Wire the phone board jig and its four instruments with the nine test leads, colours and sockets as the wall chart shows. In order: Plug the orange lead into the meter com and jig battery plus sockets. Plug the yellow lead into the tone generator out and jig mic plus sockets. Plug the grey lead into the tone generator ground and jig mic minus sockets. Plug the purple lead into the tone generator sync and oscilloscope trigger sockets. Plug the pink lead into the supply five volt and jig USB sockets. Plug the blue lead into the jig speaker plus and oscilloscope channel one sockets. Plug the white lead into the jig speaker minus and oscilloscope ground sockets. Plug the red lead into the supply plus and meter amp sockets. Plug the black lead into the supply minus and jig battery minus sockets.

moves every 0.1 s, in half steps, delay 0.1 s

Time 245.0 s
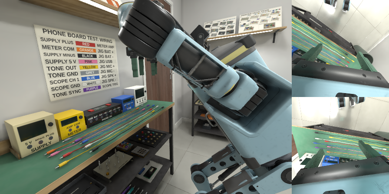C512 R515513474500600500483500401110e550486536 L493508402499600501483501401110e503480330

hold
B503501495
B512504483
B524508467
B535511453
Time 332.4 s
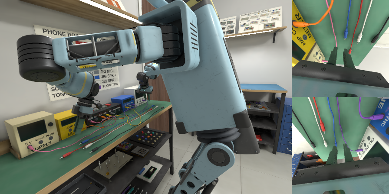C512 R504569530516591539410497543021e555489547 L416571398471591469575501434020e434492344

R549542550498524494500 L526528514500474500500
R531534533499516498500 L518520510500480500500
R514518515
R505504504 L503502501
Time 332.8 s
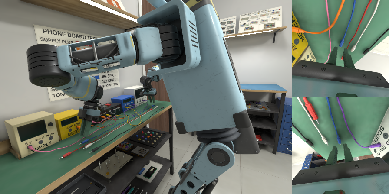C512 R512576538523591535416500555021e561492549 L420575400476591465584501446020e434496348

hold
R500500500
R499504498 L500504500
R497516495499502498500 L501514502502506499500
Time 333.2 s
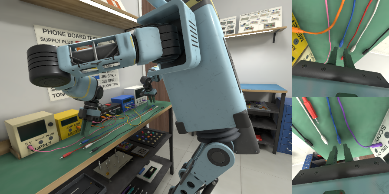C512 R512576538523591535416500555021e561493549 L420576400476591465584501446020e434496348

R497526492 L503524501502508499500
R498526494 L502526499500506500500
R499522498 L500522500
R500522500 L501522502
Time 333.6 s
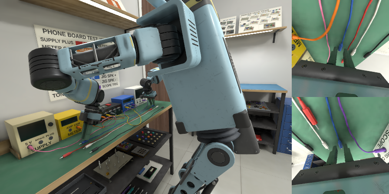C512 R512581537524591535417501555021e559496548 L420581400475591466582501442020e434498349

R500520500e491504497 L500520500
R498514501 L500514500
R497506499 L500506500
L500506500
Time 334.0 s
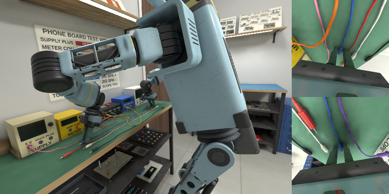C512 R512584537524591535417501555020e558496547 L420583401475591467582501442020e434500350

hold
R499506498498500501480 L500506500500500500480
hold
hold
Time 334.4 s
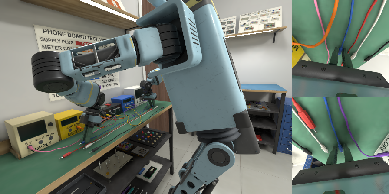C512 R512584537524591535417501555016e558496547 L421583401475591466581501442011e434500350

hold
R498506501500500500500
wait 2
R492488484500498500500 L513490513
R482470469500494500500 L528472529501504497500e496486519
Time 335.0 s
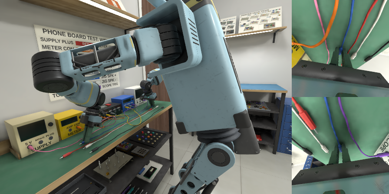C512 R511583535524591535416501555011e557496547 L422583402475591466581501442011e434500350

R477460475500482500500 L529448545500514500500e493474530
R481462489500470500500 L525438558500526500500e492472536
R483468499500464500500 L524444563500532500500e493476540
R482470505500462500500 L521452565500536500500e495480544
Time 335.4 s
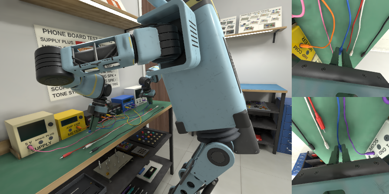C512 R507575532516591539407501537011e555491547 L428571413470591471570501429011e432494358

R482474505500462500500 L522468567500538500500e498484549
R483478506502462499500 L522486567500538500500e500492552
R483482506502462499500 L521496565500536500500e502498551
R482486505500462500500 L521500565500536500500e504500550
